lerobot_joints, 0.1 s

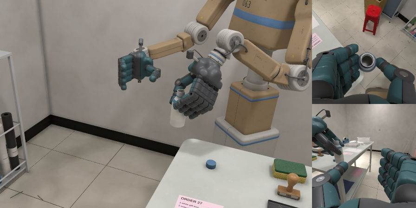R joints 32 2 51 100 -58 -11, 672 43 159, 42 91 0, 91 -42 -1, 89, tips 0 -59 180, 43 56 184, 14 56 184, -14 56 184, -43 56 184. L joints 16 18 108 12 -85 103, 610 303 153, 61 2 -79, 6 -100 2, 44, tips 0 45 180, 43 -25 184, 14 -25 184, -14 -25 184, -43 -25 184. Torso joints 708. Camera 1120 1140 638, -39 -80 -45, -91 41 5
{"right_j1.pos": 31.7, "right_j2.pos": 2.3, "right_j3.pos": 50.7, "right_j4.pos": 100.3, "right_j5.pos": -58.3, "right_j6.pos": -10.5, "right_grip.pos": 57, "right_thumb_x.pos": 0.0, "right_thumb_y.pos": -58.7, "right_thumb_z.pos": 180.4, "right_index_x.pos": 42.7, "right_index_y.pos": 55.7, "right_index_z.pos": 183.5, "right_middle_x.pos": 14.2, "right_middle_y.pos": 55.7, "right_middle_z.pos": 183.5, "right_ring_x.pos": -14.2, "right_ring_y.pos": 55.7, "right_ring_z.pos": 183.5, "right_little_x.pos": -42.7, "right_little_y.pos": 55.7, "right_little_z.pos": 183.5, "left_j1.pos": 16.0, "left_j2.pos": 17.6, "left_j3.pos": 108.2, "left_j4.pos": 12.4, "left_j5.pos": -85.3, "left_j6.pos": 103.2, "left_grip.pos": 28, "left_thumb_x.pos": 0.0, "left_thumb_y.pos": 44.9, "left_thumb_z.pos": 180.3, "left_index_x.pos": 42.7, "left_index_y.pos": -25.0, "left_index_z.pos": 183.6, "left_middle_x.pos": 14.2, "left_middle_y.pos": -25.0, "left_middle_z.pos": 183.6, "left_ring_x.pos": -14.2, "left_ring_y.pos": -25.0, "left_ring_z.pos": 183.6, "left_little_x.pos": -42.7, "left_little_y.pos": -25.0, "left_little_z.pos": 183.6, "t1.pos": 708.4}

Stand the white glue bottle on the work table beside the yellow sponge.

{"right_j1.pos": 31.8, "right_j2.pos": 2.3, "right_j3.pos": 50.7, "right_j4.pos": 100.2, "right_j5.pos": -58.2, "right_j6.pos": -10.5, "right_grip.pos": 57, "right_thumb_x.pos": 0.0, "right_thumb_y.pos": -59.3, "right_thumb_z.pos": 180.4, "right_index_x.pos": 42.7, "right_index_y.pos": 56.0, "right_index_z.pos": 183.5, "right_middle_x.pos": 14.2, "right_middle_y.pos": 57.0, "right_middle_z.pos": 183.5, "right_ring_x.pos": -14.2, "right_ring_y.pos": 56.0, "right_ring_z.pos": 183.5, "right_little_x.pos": -42.7, "right_little_y.pos": 56.0, "right_little_z.pos": 183.5, "left_j1.pos": 10.1, "left_j2.pos": 22.7, "left_j3.pos": 112.4, "left_j4.pos": 13.1, "left_j5.pos": -84.4, "left_j6.pos": 109.9, "left_grip.pos": 17, "left_thumb_x.pos": 0.0, "left_thumb_y.pos": 17.5, "left_thumb_z.pos": 172.7, "left_index_x.pos": 42.7, "left_index_y.pos": -13.3, "left_index_z.pos": 179.6, "left_middle_x.pos": 14.2, "left_middle_y.pos": -14.0, "left_middle_z.pos": 179.6, "left_ring_x.pos": -14.2, "left_ring_y.pos": -14.1, "left_ring_z.pos": 179.6, "left_little_x.pos": -42.7, "left_little_y.pos": -13.2, "left_little_z.pos": 179.6, "t1.pos": 708.5}
